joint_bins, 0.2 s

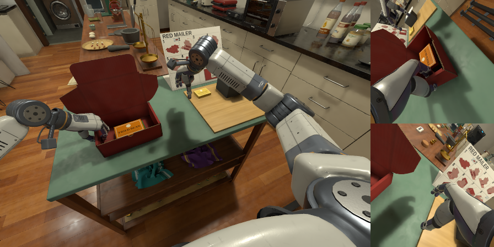R joints 65 44 -48 94 52 -83 33, 649 -259 908, 0 0 -100, 100 5 0, 86, tips 15 -4 124, 24 97 125, 7 97 125, -10 40 66, -22 40 59. L joints 66 41 -64 91 87 -67 -40, 588 129 825, 15 6 -99, -17 99 3, 5, tips 14 -39 123, 23 -58 125, 6 -60 125, -10 -43 56, -22 -42 51. Torso joints 575. Base. Camera 123 -33 1288, 63 -28 -72, -40 -91 0

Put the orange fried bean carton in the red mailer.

131 131 133 99 136 141 99 228 128 128 128 128 128 128 128 128 128 128 128 128 128 128 128 128 128 128 128 128 128 128 0 128 128 128 128 128 128 128 128 128 128 128 128 128 128 128 128 128 128 128
